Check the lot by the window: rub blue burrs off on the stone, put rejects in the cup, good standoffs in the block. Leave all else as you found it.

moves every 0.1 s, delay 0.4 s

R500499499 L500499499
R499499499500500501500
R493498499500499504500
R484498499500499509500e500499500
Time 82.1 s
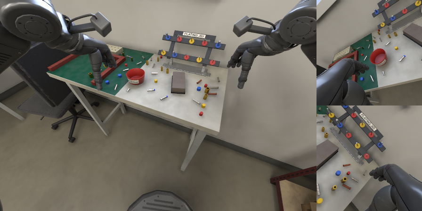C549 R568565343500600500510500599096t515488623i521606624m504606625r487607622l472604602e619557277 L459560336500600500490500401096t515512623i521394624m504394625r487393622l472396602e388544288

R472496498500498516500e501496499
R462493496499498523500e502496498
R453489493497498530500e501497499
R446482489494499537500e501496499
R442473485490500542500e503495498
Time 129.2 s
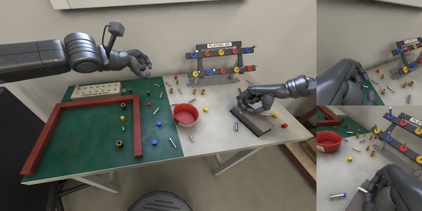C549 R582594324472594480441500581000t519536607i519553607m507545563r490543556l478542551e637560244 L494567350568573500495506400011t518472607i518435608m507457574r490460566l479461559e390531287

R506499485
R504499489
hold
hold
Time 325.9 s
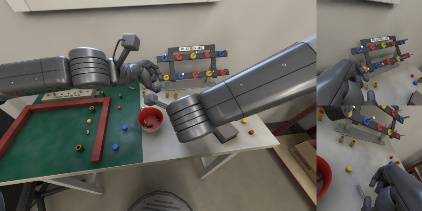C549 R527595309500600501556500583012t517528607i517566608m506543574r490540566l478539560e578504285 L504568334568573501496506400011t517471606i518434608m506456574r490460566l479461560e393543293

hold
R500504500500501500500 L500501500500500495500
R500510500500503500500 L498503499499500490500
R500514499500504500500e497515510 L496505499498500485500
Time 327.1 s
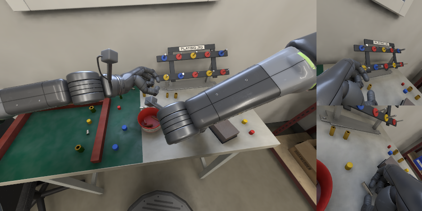C549 R527602308500600501568499573006t518532607i518562608m506543574r490540566l478539560e577516292 L503570333586551500498504400011t517471606i518434608m506456574r490460566l479461560e386554286

Rt500499500i500499500
Rt500501499i500499499m500500499
Rt500503498i500497498m500500497r500500497l500500498
Rt501505498i501496498l501500497
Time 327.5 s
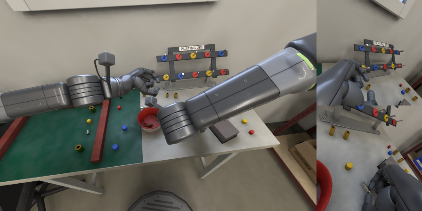C549 R527602309500600501568499573001t518534607i518557608m506543574r490540566l478539560e577516293 L503570333587549500498505400011t517471606i518434608m506456574r490460566l479461560e385555285

R500500498t501504498m500500497r500500497
R500498498t501505498i501496499m500500497r500500497l501501498
R500495499m500500497l501500498
R499489502500498502500i500495498m500500497r500500497l500500498
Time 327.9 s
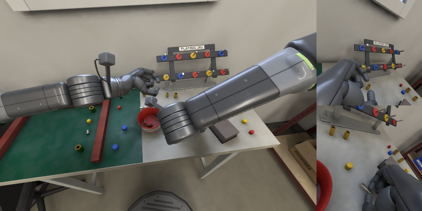C549 R527603309500600501568499573000t517535606i519555607m506543573r490540565l478539559e577516293 L503570333587549500498504400011t517471606i518434608m506456574r490460566l479461560e385555285

R497483506501495505500t501505498m500500497l500500498
R493477514503488511500m500500497r500501497l500500498
R489472522504481517500m500500497l500501498
R484468530503474523500e555507478 L501499499
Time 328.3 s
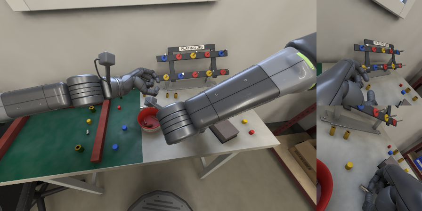C549 R527602308500600501568499573000t518536605i519554607m506544569r490540561l479540556e577515293 L503570333587549500498504400011t517471606i518434608m506456574r490460566l479461560e385555285

R481466535502470526500i501495497m500501498r500501498l500501498e556518478
R481466536501469527500e549525481
R483469533500471525500
R487475525499477519500m500501499r500502499l500501499
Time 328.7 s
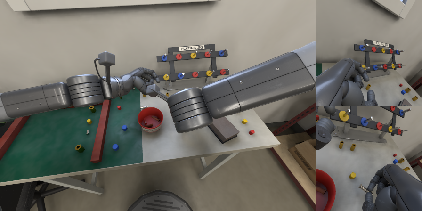C549 R523594314486599502556506583000t518536606i519554607m506544565r490541558l478540553e588514288 L503570333587549500498504400011t517471606i518434608m506456574r490460566l479461560e386555285

R491484517499485513500
R495491508499492507500
hold
R500498499
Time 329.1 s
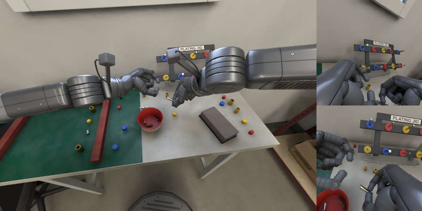C549 R513581327454588489513519597000t518537606i519554607m506545563r490542556l478541551e606522281 L502570333587549500498504400011t517471606i518434608m506456574r490460566l479461560e385555285

hold
hold
L504501499499502499500
L508503500498503499500
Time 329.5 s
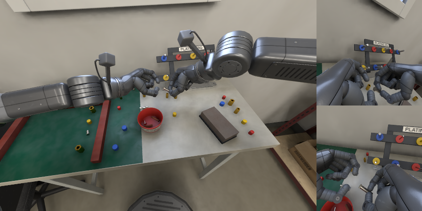C549 R511576332446582481497521598000t518537606i519554607m506545563r490543555l478542551e609527281 L502571333587549500498504400011t517471606i518434608m506456574r490460566l479461560e385555285

L512506499498503499500
L513506498499503499500t500497500i500503500
L512505498t500495500i500505500
L508503498i500505500
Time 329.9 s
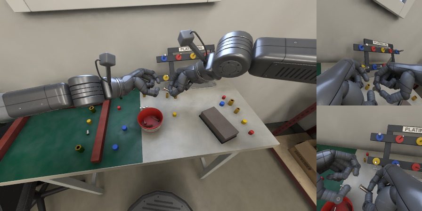C549 R511576332446582481497521598000t518537606i519554607m506545562r490543555l478542551e609527281 L503571333588548499496504400011t517471606i518434608m506456574r490460566l479461560e385555286

L505501498i501505500
L502500498i501505500
Lt500499500i501505500
L502500499t500498500i500506500
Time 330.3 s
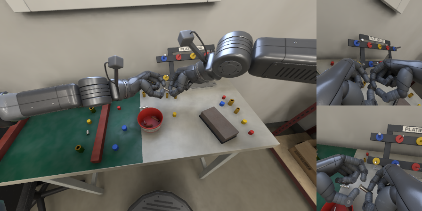C549 R511576332446582481497521598000t518537606i519554607m506545562r490543555l478542551e609527281 L508573333588547495493502400006t517468606i518438608m506456574r490460566l479461560e388557289

L502500499t500497500i500505499
Lt500501500i500501499
Lt501499499i501502498m500500499r500500499l500500499
Rt501504499i501496498 Lt501496497i501504497m500500497r500500497l501500497
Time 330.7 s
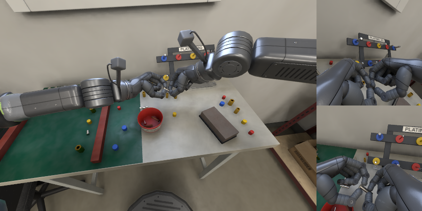C549 R511576332446582481497521598000t518537606i519554607m506545562r490543555l478542551e609527281 L509574333588547495493502400001t517466606i519444608m506456574r490460566l479461560e389558290

Rt500501499i500498499 Lt501494497i501505497
Rt500499500i500501500 Li500506498m500500497r500500497l501499497
Rt500499500 Lt500495498i501505498m500500497r500500497l501499497
Rt500498500i500502500 Lm500500497
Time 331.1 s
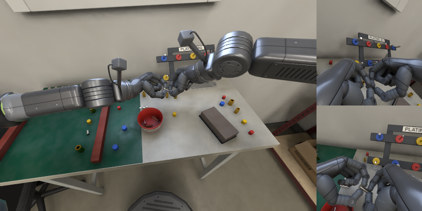C549 R511576332446582481497521598000t518536606i519554607m506545562r490543555l478542551e609527281 L509574333588547495493502400000t517466607i519445608m506456574r490460566l478461559e390559290

Rt500497500i499503500 Li501505497m500500497r500500497l500500498
Rt500494501i499507500m500499502r500499501l500499501 Lm500500497l500500498
Rt500496501i499507500m500499505r500499502l501497503 Lm500500497r500499497l500500498
Rt500499500m500500506r500499505l500499504
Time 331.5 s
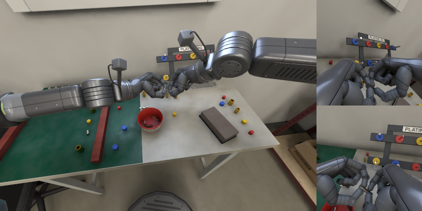C549 R511576332446582481497521598000t518535606i519555608m506545562r490543555l478542551e609527281 L509574333588547495493502400000t517465606i519446608m506456569r490460561l479460555e390559290

Rm500500506r500497505l501498504 Lm500500497r500499498l500499499
Ri500501500m500500506r500498506l501499505
Rm500499504r500500504l501499504
Rm500499503r500501503 Lm500499499r500499499l500499499
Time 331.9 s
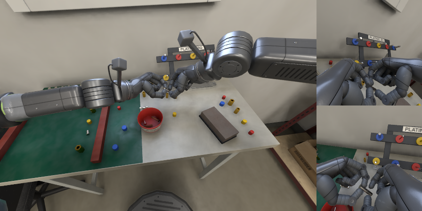C549 R511576332446582481497521598009t518530607i518562608m506544566r490542557l478540553e609527281 L509574333588547495493502400000t517465606i519446608m506456566r490460558l479460553e390559290

Rr500500502l500500502
L500498499
R503500499m500500501r500500501 L497497499r499498499
R506501498 L494496500
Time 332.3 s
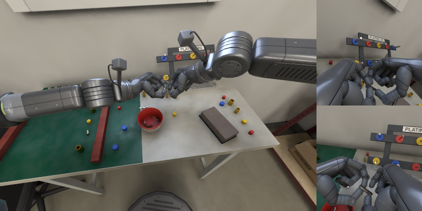C549 R511576332446582481497521598008t518531606i518564608m506544573r490541564l479539558e609527281 L509574333588547495493502400000t517465606i519446608m507456563r490459557l478459552e390559290

R507500498 L493495500
R506498499 L492495500500499501500
R506496500 L484497502500497504500e491488491
R507495500 L473498505500495507500
R507495500t500503499i500497499m500500499r500500499l500500499 L460499509501491512500
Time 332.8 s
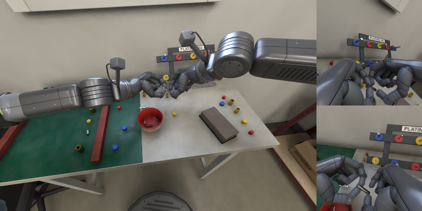C549 R512577332446582481497521598008t518531606i518564608m506543574r490540566l479539560e610528281 L508574333588547495493502400000t517465606i519446608m507455563r490457556l478458551e389558289

R506496499t500500501i499500500m500501500r499500500l501500500 L450503511501488517500
Rt500500501i500499500 L444505513500486521500
Rt500499500m500500501r500500501 L442506514499485523500
L440507515498484523500e491487484
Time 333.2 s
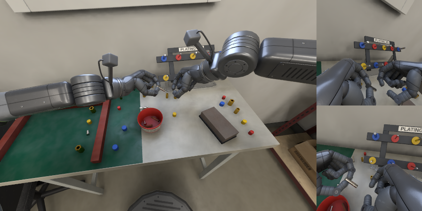C549 R514576332446582481497521598008t518531606i518564608m506543574r490541566l479539560e611528279 L503573334587550497496502400000t517465606i519446608m507455563r490457556l478458551e385554285

L440507515497484523500
L440507515496484523500
L441507515494484523500
L441507515493484523500
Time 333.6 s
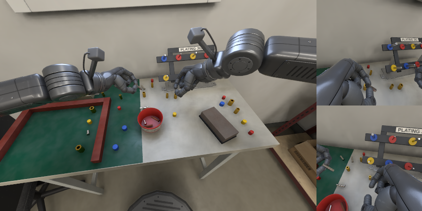C549 R516575332446582481497521598007t518531607i518563608m506544574r490540566l479539560e613528279 L478576340568572513515503401000t517465606i519446608m507455563r490457556l478458551e378549276

L441507515492484522500
L442508515492485521500e504495506
Re500498499 L447510514491486520500e505494508
L457511512492488516500
